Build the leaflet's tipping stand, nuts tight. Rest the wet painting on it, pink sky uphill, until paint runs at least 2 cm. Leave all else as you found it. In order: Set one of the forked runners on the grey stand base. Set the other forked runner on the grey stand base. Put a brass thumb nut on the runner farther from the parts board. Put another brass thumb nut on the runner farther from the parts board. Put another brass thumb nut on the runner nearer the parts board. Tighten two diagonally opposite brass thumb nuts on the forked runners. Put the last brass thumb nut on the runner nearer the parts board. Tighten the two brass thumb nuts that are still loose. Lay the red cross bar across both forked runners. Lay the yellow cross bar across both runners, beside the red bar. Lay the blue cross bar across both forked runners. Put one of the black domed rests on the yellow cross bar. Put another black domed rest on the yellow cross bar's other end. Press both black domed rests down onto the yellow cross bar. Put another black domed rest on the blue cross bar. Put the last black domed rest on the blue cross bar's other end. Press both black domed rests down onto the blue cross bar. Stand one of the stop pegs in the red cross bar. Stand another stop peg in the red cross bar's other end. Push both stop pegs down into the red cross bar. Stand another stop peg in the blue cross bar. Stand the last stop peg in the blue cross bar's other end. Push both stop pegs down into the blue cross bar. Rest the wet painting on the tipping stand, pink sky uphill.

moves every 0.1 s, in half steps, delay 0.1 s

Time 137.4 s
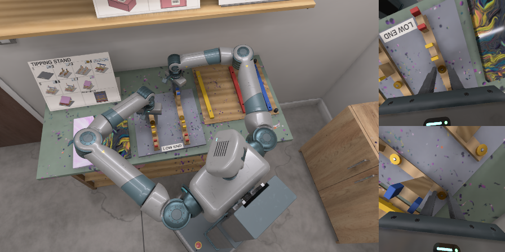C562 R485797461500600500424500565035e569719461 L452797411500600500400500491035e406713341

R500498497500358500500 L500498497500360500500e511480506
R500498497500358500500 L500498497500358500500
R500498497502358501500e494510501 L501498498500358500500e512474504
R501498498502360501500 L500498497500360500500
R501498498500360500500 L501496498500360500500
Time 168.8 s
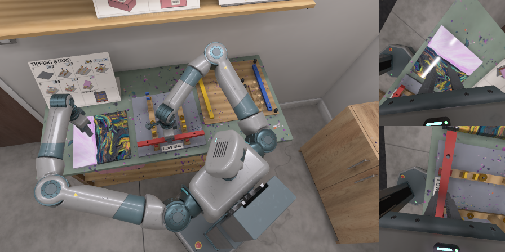C562 R478787380500600500479500598023e532698442 L378764378500600500414500551037e389706294

hold
R502500501
R500500500
hold
R501500498
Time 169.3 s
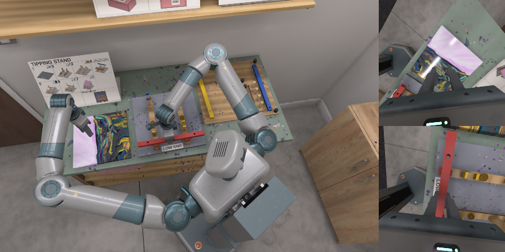C562 R478788380500600500479500598023e532698442 L378764378500600500414500551037e389706294

R502502497
R504504498
R503506500
R503506500
R503506500
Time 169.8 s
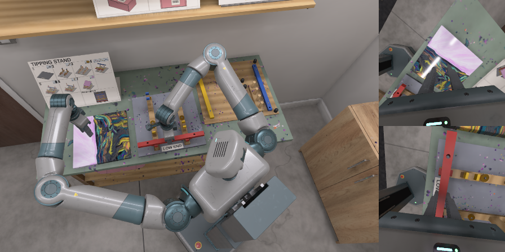C562 R478789380500600500479500598023e531699442 L378764378500600500414500551037e389706294

R504506501
hold
R503502500
R498500499
R501502498
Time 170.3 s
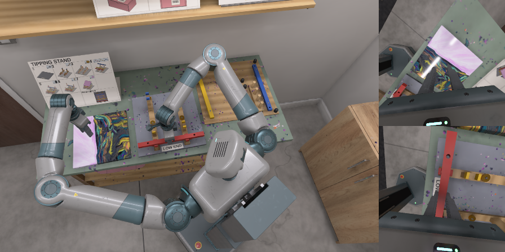C562 R478791380500600500479500598023e531700442 L378764378500600500414500551037e389706294

R503506500
R504508501
R504508501
hold
hold
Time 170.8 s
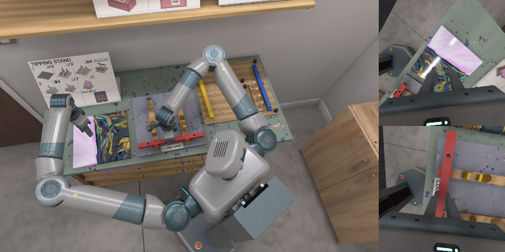C562 R478792380500600500479500598023e530701442 L378764378500600500414500551037e389706294

hold
R503500500500500500513
hold
hold
hold
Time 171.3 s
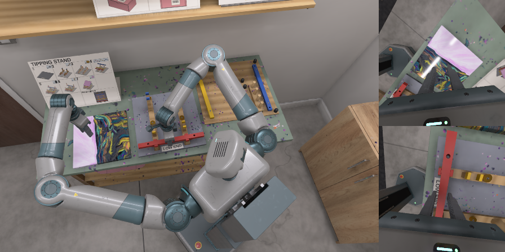C562 R478793380500600500479500598036e530701442 L378764378500600500414500551037e389706294

R503496500
R503486500
R503472500
R503456500
R503448502502502501500e516466495
R514452518502510501500
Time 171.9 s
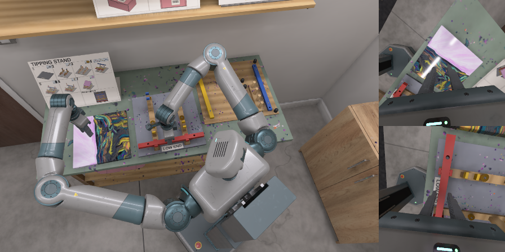C562 R478788380500600500479500598036e531699442 L378764378500600500414500551037e389706294

R527464541500520500500
R544476571500536500500
R557486597500548500500
R566492614500556500500
R570496619500560500500e626506546
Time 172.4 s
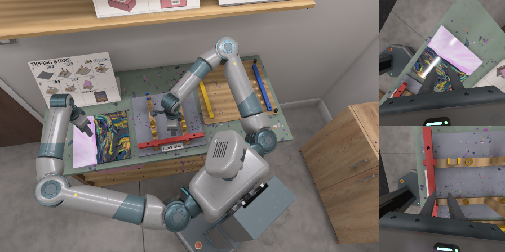C562 R485782393500600500501500600036e544694447 L378764378500600500414500551037e389706294

R571500620500562500500e626508539
R571502620501562498500e624512532
R570504622501562498500e620518527
R572506623501562498500e617526522
R572508623501562498500e612526515
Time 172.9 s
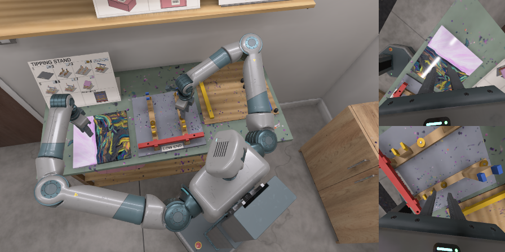C562 R500782419500600500545500589036e572696455 L378764378500600500414500551037e389706294

R570510622501562498500e605528511
R570514622501562498500e599528506
R570516619503562500500e592530502
R570522619503562500500e583532501
R568526618503560500500e574532499
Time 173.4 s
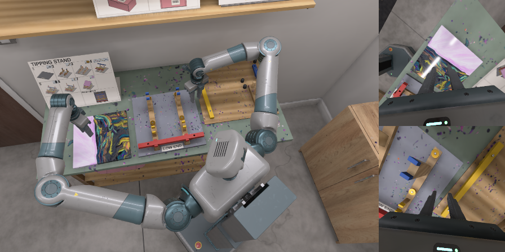C562 R515785446500600499581500559036e596702457 L379764378500600500414500551037e389706294

R564534610501556498500
R557540597501550498500
R540540569501536498500
R525534542503522500500
R512520517
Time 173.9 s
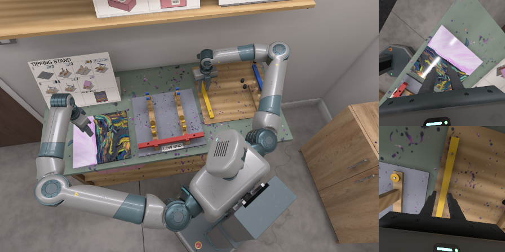C562 R526793466500600499597500526036e609710457 L379764378500600500414500551037e389706294

hold
R500500500
hold
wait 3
R498498496
hold
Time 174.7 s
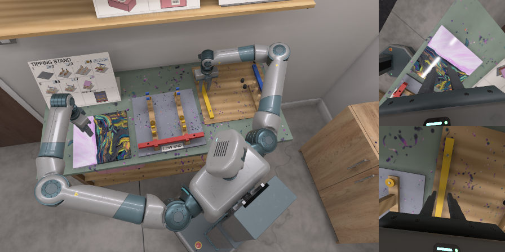C562 R527795468500600500597500524036e610711457 L379764378500600500414500551037e389706294

hold
hold
hold
R501504498
R500512500
R500528500
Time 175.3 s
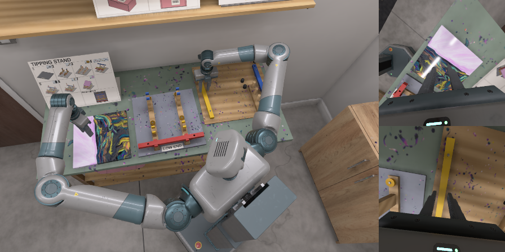C562 R527796468500600500597500524036e610711457 L379764378500600500414500551037e389706294

R500538500
R503536500
R503528500
R501514498499500502500
hold
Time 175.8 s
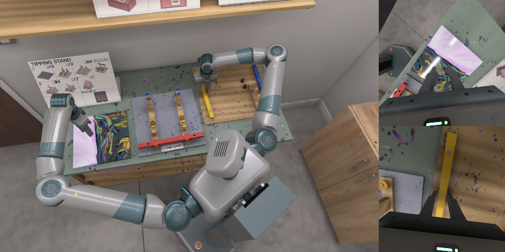C562 R527802468500600500597500524036e609714458 L379764378500600500414500551037e389706294

hold
hold
R501498498500500500464
hold
hold
hold
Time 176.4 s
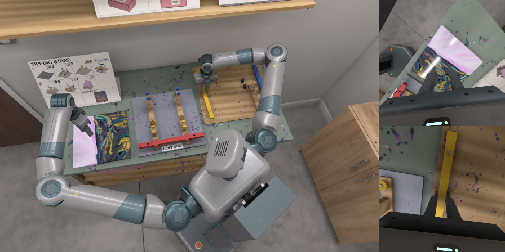C562 R527803468500600500597500524023e609715458 L379764378500600500414500551037e389706294

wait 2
R501486498
R501470498e495480496
R501442498e498470493
R500424497
R500424497
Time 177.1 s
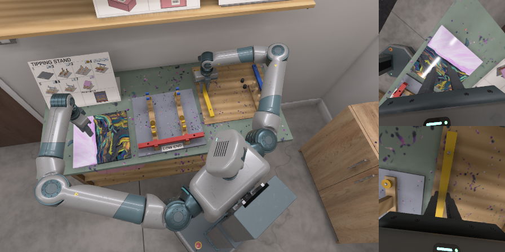C562 R527797468500600500597500524023e610712458 L379764378500600500414500551037e389706294

R501440498
R501466498
hold
R501494498
hold
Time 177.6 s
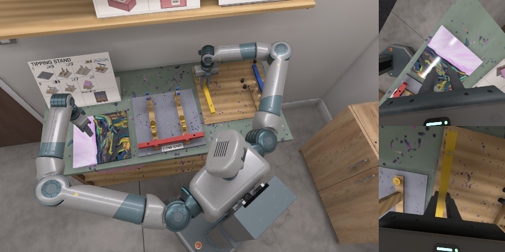C562 R527788468500600499597500524023e611708456 L379764378500600500414500551037e389706294

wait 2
R500484497
R498468496500498500500
R493436487500494500500
R484412475500486500500
R467398454500472500500e467448490
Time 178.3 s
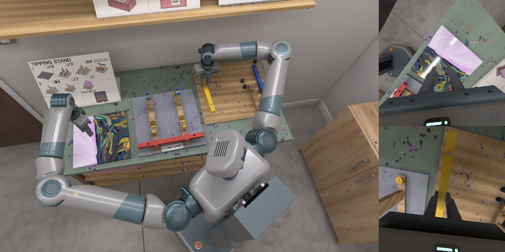C562 R526784467500600499597500525023e610707456 L379764378500600500414500551037e389706294

R452400435500460500500
R437412414500448500500
R429430402500440500500
R422450395500434500500
R419466389500430500500e402464496
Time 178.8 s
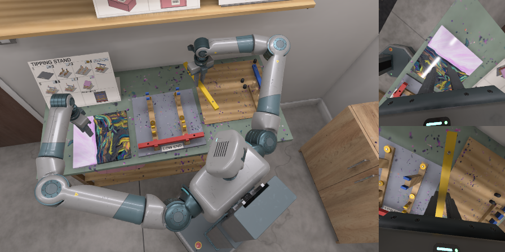C562 R516764454500600500585500553023e601696454 L379764378500600500414500551037e389706294

R417480385500428500500e396470494
R417490385499428502500e390476491
R417500385497428500500e386486491
R415506387497428500500e383492488
R417516388499430502500e378500484
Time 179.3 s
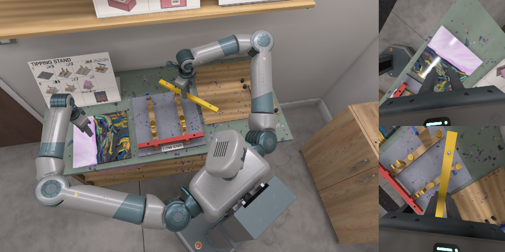C562 R497760430501600500546499589023e579689452 L379764378500600500414500551037e389705294

R419526389499430502500e378510482
R423544393499434502500e378524482
R427560401499438502500e381536481
R441576419499448502500e397546486
R456584439499462502500e416550491
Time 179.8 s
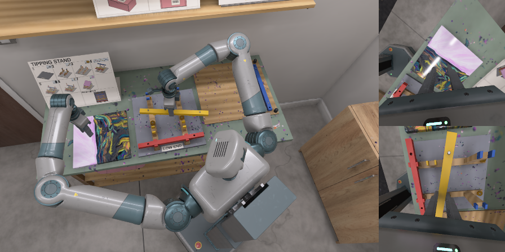C562 R480767407501600500497500600023e553691448 L378764378500600500414500551037e389706294

R476576462499476502500e446546499
R490556480e469536501
R500530493e488522503
R501512498e494510501
R503502500
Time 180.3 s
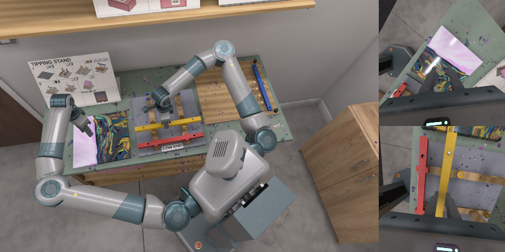C562 R473782399500600500479500598023e541698447 L378764378500600500414500551037e389706294

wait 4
R504498501
hold
R504498501
hold
hold
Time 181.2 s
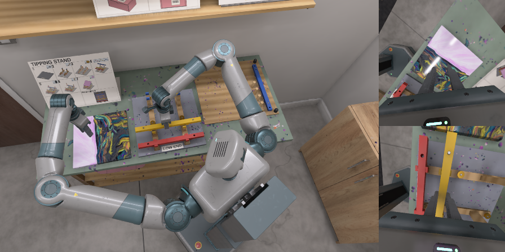C562 R473782399500600500479500598023e541699447 L378764378500600500414500551037e389706294

R503504500
R503512500500498500500
R504518501
R504518501
R504512501
hold
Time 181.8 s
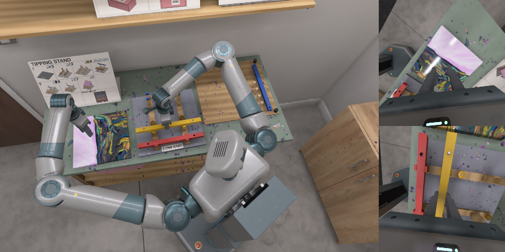C562 R474785399501600500478500598023e541700448 L378764378500600500414500551037e389706294

hold
R502500501
R500500500
hold
R501500498
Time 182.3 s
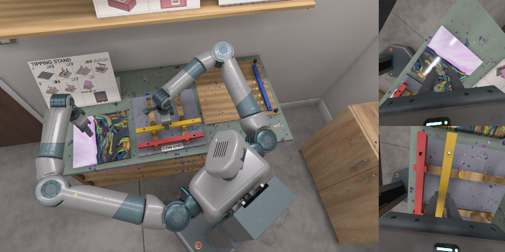C562 R474786399501600500478500598023e541701448 L378764378500600500414500551037e389706294

R504500498
R504504498
R504506501
R503508500
R503508500
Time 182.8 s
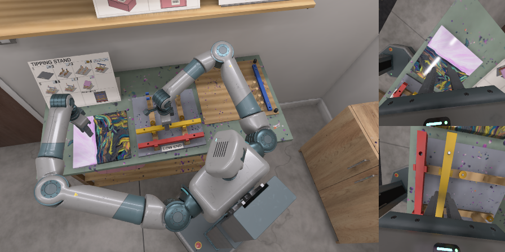C562 R474787399500600500478500598023e540701448 L378764378500600500414500551037e389706294

R504506501
hold
R502500501
R498500499
R500504500
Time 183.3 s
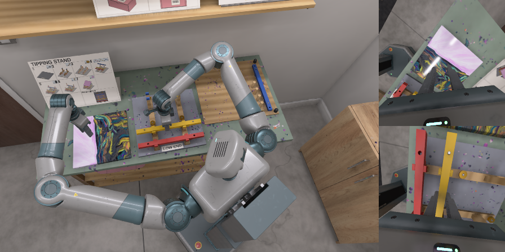C562 R474789399500600500478500598023e540702448 L378764378500600500414500551037e389706294

R503506500
R504508501
R504508501
hold
R503506500
hold
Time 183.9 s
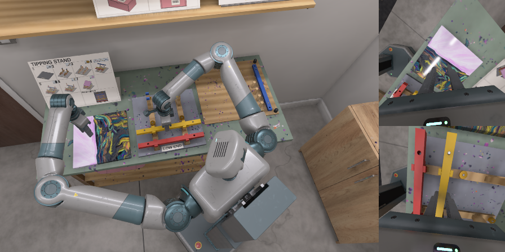C562 R473790399501600500478500598023e540703448 L379764378500600500414500551037e389706294

hold
R503504500
R503500500
R503498500
R503494500
R503490500
R503486500
R503486500
R503486500
R503486500
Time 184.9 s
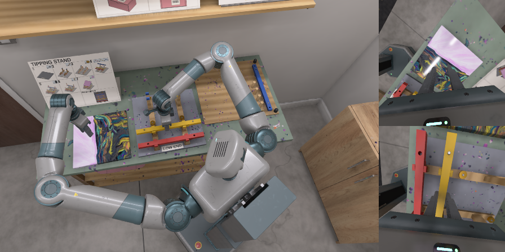C562 R474788399500600500478500598023e540702448 L378764378500600500414500551037e389706294

R503486500
R503486500
R503486500
R503488500
R503486500
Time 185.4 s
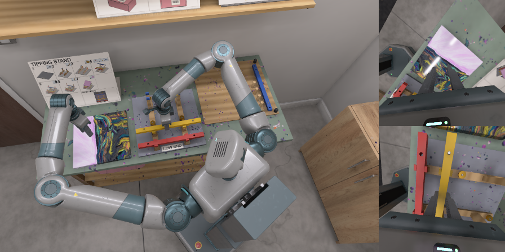C562 R473786399500600500478500598023e541701448 L378764378500600500414500551037e389706294

R503484500
R503480500
R503484500
hold
hold
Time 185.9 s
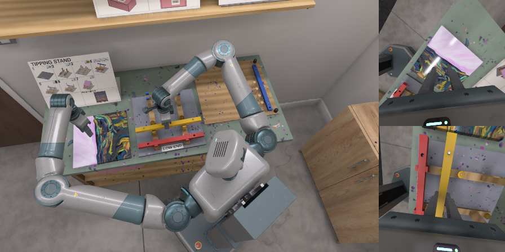C562 R474783399500600500478500598023e541699448 L378764378500600500414500551037e389706294

hold
R502504501
R500508500500500497500
R500514500
R501514498
R501514498
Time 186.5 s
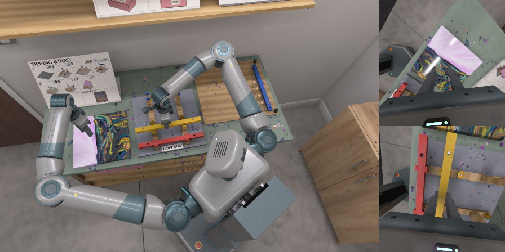C562 R473784399501600500478500598023e540700448 L378764378500600500414500551037e389706294

R503510500
R503506500
R504504501
R503502502
R502500501
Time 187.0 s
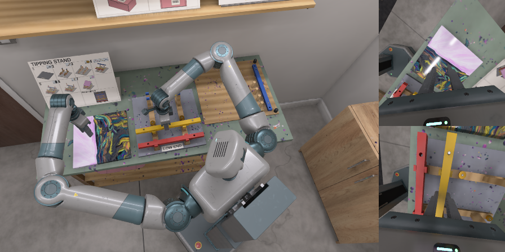C562 R473786399502600500478501598023e540702448 L378764378500600500414500551037e389706294

hold
R498500499
R501500498
R504500498
R506502499
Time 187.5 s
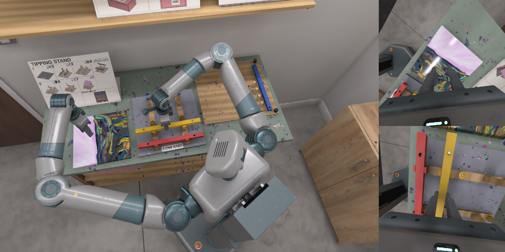C562 R473787399502600500478501598023e539702448 L378764378500600500414500551037e389706294

R504506501
R503508500
R503508500
R504506501
R506504502
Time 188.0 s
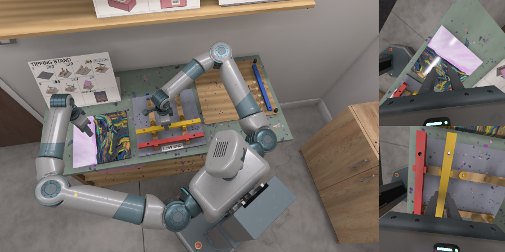C562 R473788399502600500478501598023e539703448 L378764378500600500414500551037e389706294

R502502501
R498500499
R498502499
R503506500e495498496
R504508501e497504500
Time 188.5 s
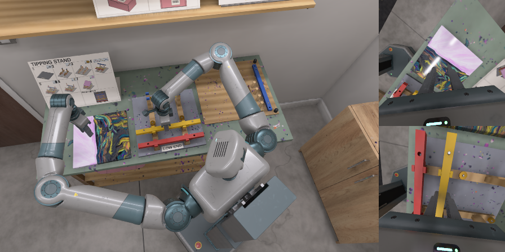C562 R473789399502600500478501598023e539703448 L378764378500600500414500551037e389706294

R504508501e497504500
R504508501501498498500
hold
hold
R504504501
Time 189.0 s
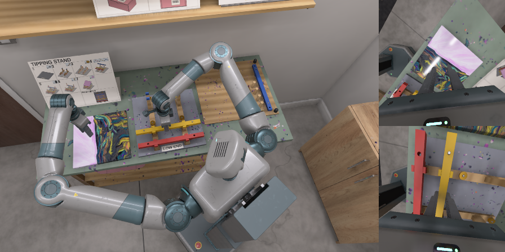C562 R473790399501600500478500598023e539703448 L378764378500600500414500551037e389705294

R504502501
R504498501
R504494501
R504490501
R503488500
R503486500
R503486500
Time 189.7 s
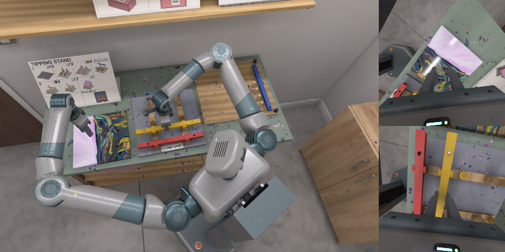C562 R473789399502600500478500598023e539702448 L378764378500600500414500551037e389705294

R503486500
R503486500
R503486500
R503486500
R503486500
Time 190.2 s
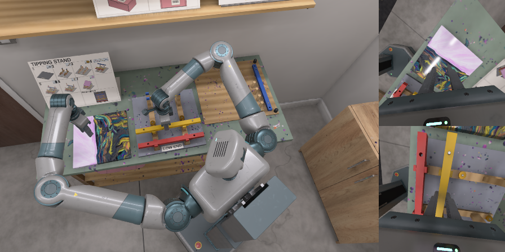C562 R473786399502600500478500598023e539701447 L378764378500600500414500551037e389705294

R503486500
R504484501
R504482501
R503484500
R503490500
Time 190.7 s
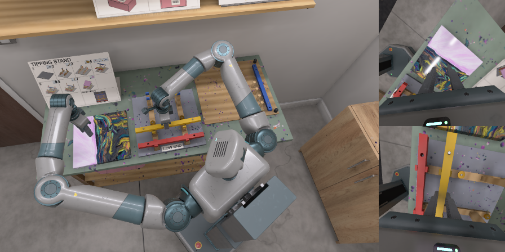C562 R473783399502600501477500597023e540699447 L378764378500600500414500551037e389705294

hold
hold
R503506500
R503514500
R501518498
R501518498
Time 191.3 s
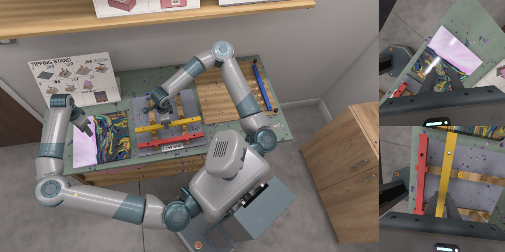C562 R473784399502600500477500597023e540699447 L378764378500600500414500551037e389705294

R504512498
R507506500
R505502504
R502500504
R499500502
